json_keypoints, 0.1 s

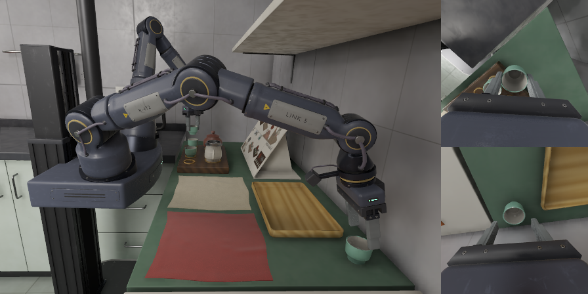R 705 -404 73, 27 -1 -96, 5 100 0, 72. L 267 444 111, 0 0 -100, 68 74 0, 52. Base. Camera 375 -870 386, 3 96 -27, 100 -2 4
{"right": {"points": [672.5, -402.0, 188.6, 702.9, -449.8, 73.2, 707.7, -357.6, 73.2]}, "left": {"points": [266.8, 444.3, 231.4, 291.5, 470.5, 111.4, 242.9, 417.4, 111.4]}, "base": [0.0, 0.0, 0.000]}

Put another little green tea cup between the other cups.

{"right": {"points": [672.6, -402.1, 188.4, 703.0, -449.8, 73.0, 707.8, -357.6, 73.1]}, "left": {"points": [270.5, 387.9, 247.1, 291.9, 410.1, 127.0, 249.4, 363.7, 127.3]}, "base": [0.0, -0.1, 0.000]}
